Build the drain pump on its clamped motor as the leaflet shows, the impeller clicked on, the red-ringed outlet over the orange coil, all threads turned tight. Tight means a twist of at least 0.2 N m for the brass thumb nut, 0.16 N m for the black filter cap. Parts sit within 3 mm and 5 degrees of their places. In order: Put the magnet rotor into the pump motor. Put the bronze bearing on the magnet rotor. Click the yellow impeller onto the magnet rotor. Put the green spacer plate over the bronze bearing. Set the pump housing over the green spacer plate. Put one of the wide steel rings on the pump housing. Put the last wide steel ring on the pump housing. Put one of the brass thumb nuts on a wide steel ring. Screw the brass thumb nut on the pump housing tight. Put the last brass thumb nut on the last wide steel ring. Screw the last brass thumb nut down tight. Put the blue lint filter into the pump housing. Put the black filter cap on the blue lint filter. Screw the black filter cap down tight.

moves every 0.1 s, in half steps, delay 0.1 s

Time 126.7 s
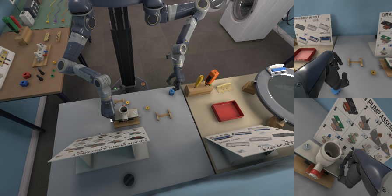C560 R452697332500600500520500402007t518531607i518562608m506544565r490542558l478541553e379659397 L543679375458586471445501583015t517474607i517431608m506456574r490460566l478461559e586608476

hold
hold
R500502503
R500506503
R498510501
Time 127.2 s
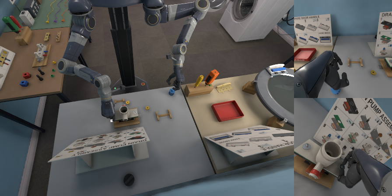C560 R452698332500600500520500402007t518531607i518562608m506544565r490542558l478541553e379660397 L543679375458586471445501583015t517474607i517431608m506456574r490460566l478461559e586608476

R498512501e498500501
R497510503e498500501
R498506501i501496498e498500501
Rt500501500i500499500
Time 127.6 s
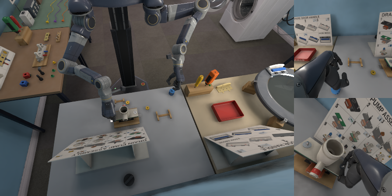C560 R452701332500600500520500402007t518531607i518562608m506544565r490542558l478541553e379660398 L543679375458586471445501583015t517474607i517431608m506456574r490460566l478461559e586608476

Rt500499500i500501500
Rt500497500i500502500
Rt500496501i500504500
Rt500495501i499506500m500499503r500500502l500499502
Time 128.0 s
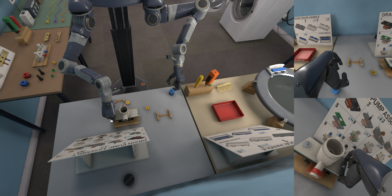C560 R452701332500600500520500402010t517529607i518563608m506544565r490542558l478541553e379660398 L543679375458586471445501583015t517474607i517431608m506456574r490460566l478461559e586608476

Rt500497500m500499506r500500504l500498504
Rm500500506r500499503l500500503
Rt500499499m500500506r500499502l501499504
Rr500500502l501499503
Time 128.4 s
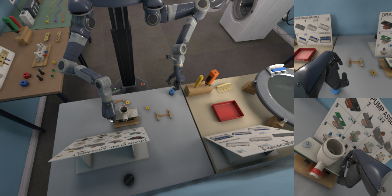C560 R452701332500600500520500402016t518525607i517568608m506543570r490542561l478540556e379660398 L543679375458586471445501583015t517474607i517431608m506456574r490460566l478461559e586608476

Rr500500502l501499503
Rm500500501r500500502
Rr500500502l500500501
hold
Rr500500502
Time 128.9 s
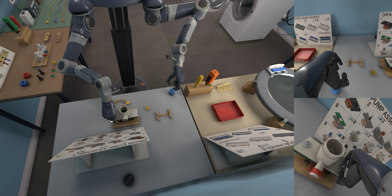C560 R452701332500600500520500402016t518525606i517568608m506543574r490541564l479539559e379660398 L543679375458586471445501583015t517474607i517431608m506456574r490460566l478461559e586608476

Rr500499501
Rr500499501 Lt501503504i500496506m500500505
Lt501512513i500485514m499497521
Ri499501500 Lt500525517i504472516m499475542
Lt498532512i506470509m500452544
Lt499525504i505483503m501443528
